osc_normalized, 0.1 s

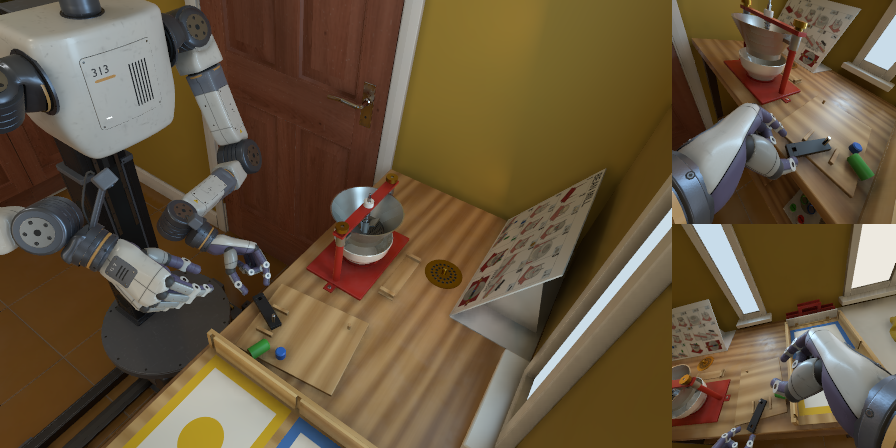R 559 -222 1116, 26 72 -65, 94 -34 0, 18, tips 15 24 124, 15 70 125, 6 43 74, -10 40 66, -22 39 60. L 505 -44 882, 70 -31 -64, -40 -92 0, 23, tips 15 -20 125, 15 -73 126, 7 -44 74, -10 -40 66, -22 -39 60. Base. Camera 960 -500 1686, -36 63 -69, 83 55 8

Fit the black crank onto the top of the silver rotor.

[0.000, 0.000, 0.000, 0.000, 0.000, 0.000, 0.63, 0.000, 0.000, 0.000, 0.000, 0.000, 0.000, 0.000, 0.000, 0.000, 0.000, 0.000, 0.000, 0.000, 0.000, 0.000, 0.035, -0.013, -0.030, 0.000, 0.000, 0.000, 0.53, 0.000, -0.006, 0.000, 0.001, 0.007, 0.000, 0.000, 0.000, 0.000, 0.000, 0.000, 0.000, 0.000, 0.000, 0.000, 0.000, 0.000, 0.000]
